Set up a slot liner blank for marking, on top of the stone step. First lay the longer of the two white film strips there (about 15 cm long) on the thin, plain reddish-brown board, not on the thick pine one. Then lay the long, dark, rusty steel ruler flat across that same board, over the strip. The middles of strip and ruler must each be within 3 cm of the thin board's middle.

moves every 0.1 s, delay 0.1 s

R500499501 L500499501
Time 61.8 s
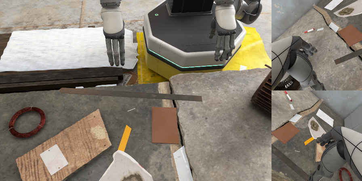C552 R485632401500600500509500400104t509490633i525612635m507613635r489613631e431528473 L575637412500600500491500600103t509510633i525388635m507387635r489387631e627641478

hold
Rr500489501 L501499500
R501499500r499455493
Ri501500500r499437468
Rr500446443
Rr501475449
Rr501495472
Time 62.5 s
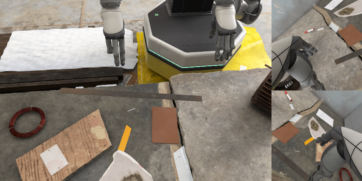C552 R485632401500600500509500400104t509490633i526612635m507613635r488548600e431528473 L575637412500600500491500600103t509510633i525388635m507387635r489387631e627641478

hold
hold
R504499495
R510499486
R517501476
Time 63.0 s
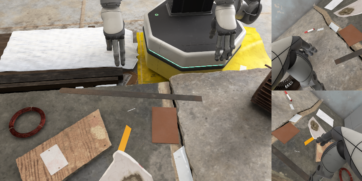C552 R486632400500600500509500400104t509490633i526612635m507613635r489543572e431529472 L575637412500600500491500600103t509510633i525388635m507387635r489387631e627641478

R522502469
R525504463499499501500
R528507459
R529510457
R529511457499500501500e518526454
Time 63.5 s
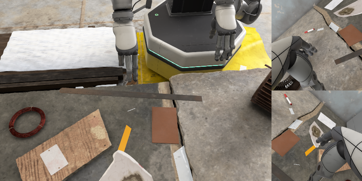C552 R498635382500600500510500400104t509490633i526612635m507613635r489543572e434541455 L575637412500600500491500600103t509510633i525388635m507387635r489387631e627641478

R529512458e522523456
R529514458
R528516459499499501500
R528518459
R527519459498500501500
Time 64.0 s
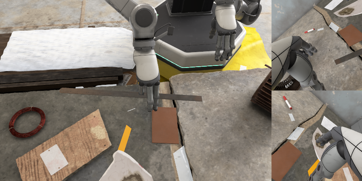C552 R513643359499600501511501401104t509490633i526612635m507613635r489543572e446555432 L575637412500600500491500600103t509510633i525388635m507387635r489387631e626641477

R527520460e533524469
R526523461e535523471
R526524462e537524473
R525527463498499501500e539526476
R524528464
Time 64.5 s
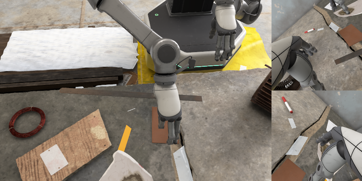C552 R528655336498600500511501401104t509490633i526612635m507613635r489543572e465567415 L575637412500600500491500600103t509510633i525388635m507387635r489387631e627641478

R522530466
R520532470
R516532476
R512530482498500501500
R507525489
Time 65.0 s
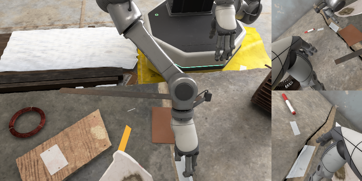C552 R539672319497600500512500401104t509490633i526612635m507613635r489543572e487581406 L575637412500600500491500600103t509510633i525388635m507387635r489387631e627641478

R503519495
R500511499
hold
R499500501
hold
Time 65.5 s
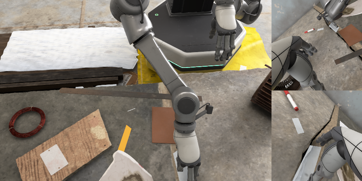C552 R541681316497600499512499401104t509490633i526612635m507613635r489543572e495588406 L575637412500600500491500600103t509510633i525388635m507387635r489387631e627641478

hold
hold
hold
R500498501e501497498
hold
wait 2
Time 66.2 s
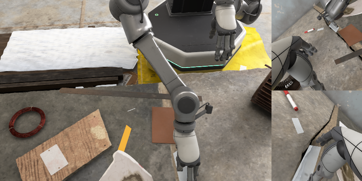C552 R541681316496600498512499401104t509490633i526612635m507613635r489543572e495588405 L575637412500600500491500600103t509510633i525388635m507387635r489387631e627641478

hold
R500504500
R500510501
R500512501
R500510500
R500507500
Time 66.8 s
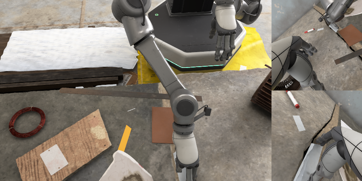C552 R541685316497600499512499401104t509490633i526612635m507613635r489543572e497590406 L575637412500600500491500600103t509510633i525388635m507387635r489387631e627641478

R500506501
hold
R500504502501500500500
hold
Rm500501501
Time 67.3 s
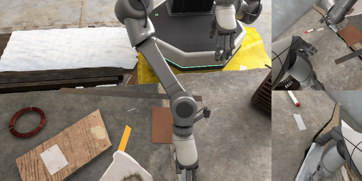C552 R541687315497600497512498401104t509489633i526612635m507612635r489543572e499592407 L575637412500600500491500600103t509510633i525388635m507387635r489387631e627641478

Rt501504501i500498501m500497501
Rt501508501i500494501m500494501
Rt502511501i500491500m500490500
Rt502514501i500491500m500487501
Rt502514501m500487500
Rt502514501i500492500m500487501
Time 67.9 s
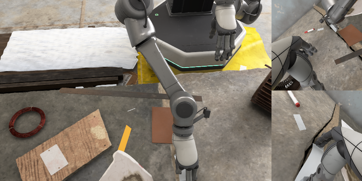C552 R541687315497600498512498401091t510497633i526603636m507605635r489543572e499592407 L575637412500600500491500600103t509510633i525388635m507387635r489387631e627641478

Rt502513501i500491500m500487501
Rt502513501i500489500m500488501
Rt502514500i500489500m500488500
Rt502512500i500489500m500488500
Rt502512500i500495500m500495500
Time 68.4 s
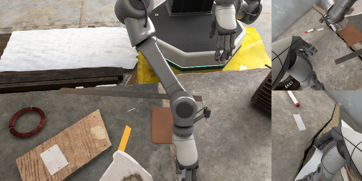C552 R541686315497600498512498401072t511504634i526593635m507592635r489543572e499592406 L575637412500600500491500600103t509510633i525388635m507387635r489387631e627641478

Rt502512500m500495500
Ri500495500m500496500
Rt501506500
Rt501506500
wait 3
Ri499500500
hold
Rt500502500
Rt500506501i500497500r500500499
Rt501510500i500496500m500496499r501500497
R500504503t501510500
R500502502t501509500r500500497
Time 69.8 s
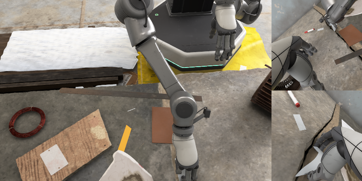C552 R541686315497600498512499401065t512508634i526592635m507586635r489543571e499592406 L575637412500600500491500600103t509510633i525388635m507387635r489387631e627641478

R500501502t500509500i499495500m500498500r500500497
R500500502t500508500i499494500m500498500r500500497
R500499501t500508500m500497500r500500497
Rt500507500i500496500m500497500r500500497
R500499501t500506500i500496500m500496500r500501497
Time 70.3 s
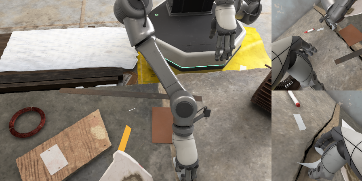C552 R541686316497600499512499401054t513515634i525588635m507583634r489543566e498591406 L575637412500600500491500600103t509510633i525388635m507387635r489387631e627641478

Rt500506499i500496500m500496500
Rt500505499i500496500m500496500r500501499
Rt500503500r500502500
Rm500498500r500501501
Rt500499501r500500502
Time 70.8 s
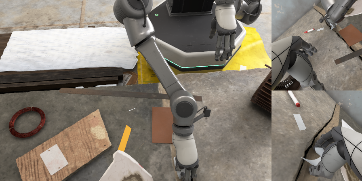C552 R541686316497600499512499401042t514522634i525582635m506578634r489545563e498591406 L575637412500600500491500600103t509510633i525388635m507387635r489387631e627641478

R500497501i500499500m500498501r500499503
R500494501r500499503
R500489500t500501500r500499503
R500485501i500499500m500498500r500500503
R500480504500501500500r500500502
R498477507500502499500i500499500e484484498
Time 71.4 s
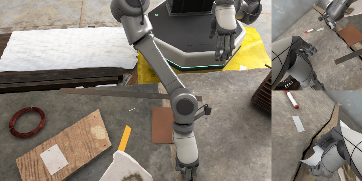C552 R541682316497600498512499401041t514521634i525581635m506576635r489544568e495589406 L575637412500600500491500600103t509510633i525388635m507387635r489387631e627641478

R496477513500503499500m500499500r500500501
R493478520500503500500i500499500
R491481528501503500500t500501500
R489485535501503499500m500499500
R487490539501504499500e468493516
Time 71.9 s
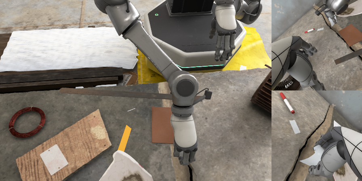C552 R538671325497600498507498400039t514521634i525579635m506575636r489544569e482581408 L575637412500600500491500600103t509510633i525388635m507387635r489387631e627641478

R486494541501504499500t500501500e470494517
R487498540501503499500i500499500m500499500e474498518
R488502538501503500500t500501500e478501518
R489507533501503500500r500500501e484505516
R491510528501503499500t500502500m500498500e488507514
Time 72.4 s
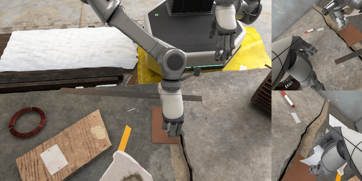C552 R531668346499600498500498400038t514522634i525579635m506574636r489544569e466580418 L575637412500600500491500600103t509510633i525388635m507387635r489387631e627641478

R493512521
R496514514501502500500i501499500
R498514508
R499511504i500499500m500499499
R500506501t500502499i500499500
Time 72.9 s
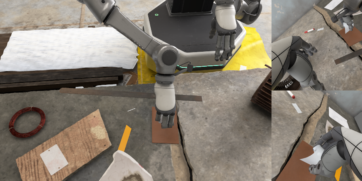C552 R528675355500600499496499400035t514523634i526578635m506573636r489544570e462584424 L575637412500600500491500600103t509510633i525388635m507387635r489387631e627641478

hold
Rt500501500
hold
R500500501
R500504501t498492501i500508502m501509502
R500508500t496477501i500521502m501527502r500499501
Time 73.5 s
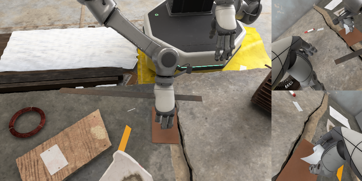C552 R528677356500600499496499400034t514524634i526577635m506572635r489544570e462585424 L575637412500600500491500600103t509510633i525388635m507387635r489387631e627641478

R500510500t495468499i500532500m500531502
R501509501i499524498m500529498
R501509501t498487497i500514497m500517497
R500508500m500509498
R500506500
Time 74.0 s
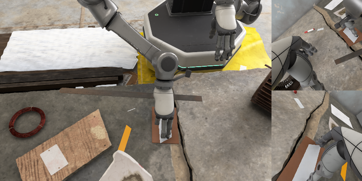C552 R528682356500600499496499400100t509492634i525607636m507610636r489543571e464589425 L575637412500600500491500600103t509510633i525388635m507387635r489387631e627641478

R500505500t500499500
R500503501
R500501501
R500500500
hold
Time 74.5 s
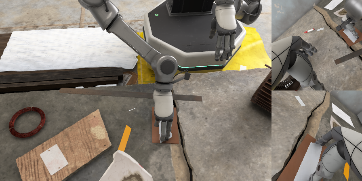C552 R528685356500600499496499400104t509490633i526608636m507613635r489543571e465591426 L575637412500600500491500600103t509510633i525388635m507387635r489387631e627641478

R501496500e500496498
R501493501e499494497
R500488501e497493498
R500485500e496492498
R500489499e498494498
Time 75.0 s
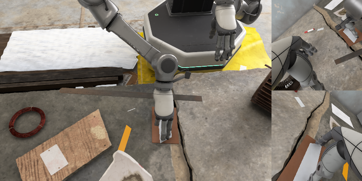C552 R528683356500600499496499400104t509490633i526608636m507613635r489543571e464589425 L575637412500600500491500600103t509510633i525388635m507387635r489387631e627641478

hold
hold
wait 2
Ri500504499m500499500
Ri497505499m499484499
Ri494504498m498450483
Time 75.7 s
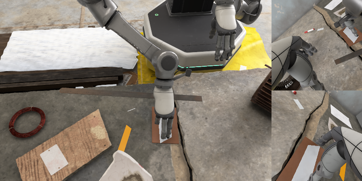C552 R528680356500600499496499400104t509490633i526610636m507612635r489543571e464587425 L575637412500600500491500600103t509510633i525388635m507387635r489387631e627641478

Ri492502499m499442462
Ri494501499m501456450
Rm502482463
Rm501495482
Rm500499494
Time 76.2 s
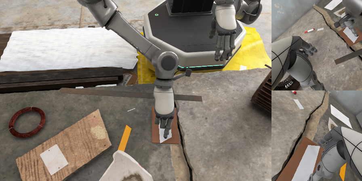C552 R528680356500600499496499400072t509490633i517609635m507548583r489543571e464587425 L575637412500600500491500600103t509510633i525388635m507387635r489387631e627641478

hold
R498496503t501505501i500498500
R494493508500500499500t501509501i499495500
R490491512500501498500t502511501i500493500
R486490516500501497500t502510500i500495499
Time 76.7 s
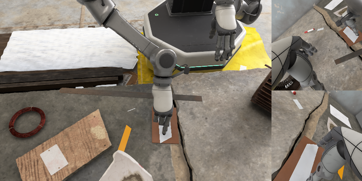C552 R526679358501600499496499400061t510497634i516602637m506547580r489543571e462587426 L575637412500600500491500600103t509510633i525388635m507387635r489387631e627641478

R483491520500500497500t502509499
R480492523500500497500t502509496i500496499
R478493526500501496500t502509493i499493496e477488523
R475495529500501496500t503510490i500490493e476487526
R473497532500500496500t502510491i500490490e476488530
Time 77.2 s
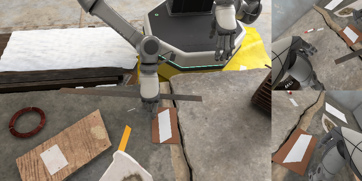C552 R516675370507600499494499400040t513513629i516592634m506547580r489543571e450581436 L575637412500600500491500600103t509510633i525388635m507387635r489387631e627641478

R472500533500500496500t502509495i501491491e477488532
R473502531500501496500t500501498i500495495e480489531
R475504528500501496500i500496498
R478506525500500496500i500496500
R481508523500500496500t500501500
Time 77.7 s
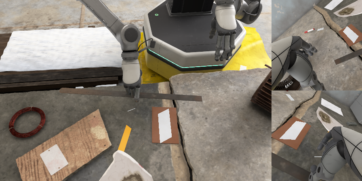C552 R502676386514599498493499400029t515519622i517581624m506547580r489543571e439575453 L575637412500600500491500600103t509510633i525388635m507387635r489387631e627641478

R484510518t500503500
R488512514500501498500t500501501
R492512509500501498500t500504499i501495498m500500499r500500499
R496511505t500501500i500500499m501500500r500501500
R498507502i500499500m500500501
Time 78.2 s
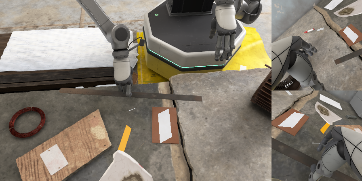C552 R495682394519598498492500400023t515522622i517576623m506547580r489543571e435577463 L575637412500600500491500600103t509510633i525388635m507387635r489387631e627641478

R500502501t500501500i499503501m500500501r500500501
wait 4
R501499500
hold
hold
hold
R500505500
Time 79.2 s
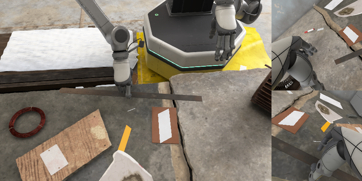C552 R495683394519598498492500400023t515523622i517578623m507547580r489543572e436578464 L575637412500600500491500600103t509510633i525388635m507387635r489387631e627641478

R500510500500499499500
R500511501e503508498
R500510500500500500500e503507497
R501508500
R500506500
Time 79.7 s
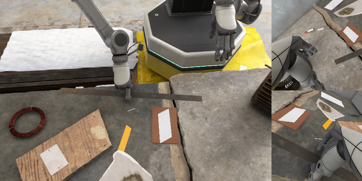C552 R495688394520598499493500400023t515523622i517578623m507547580r489543572e437582463 L575637412500600500491500600103t509510633i525388635m507387635r489387631e627641478

R500503501
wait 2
Rt500501501
Rt500502501i500499501
Rt501505501i501496501
hold
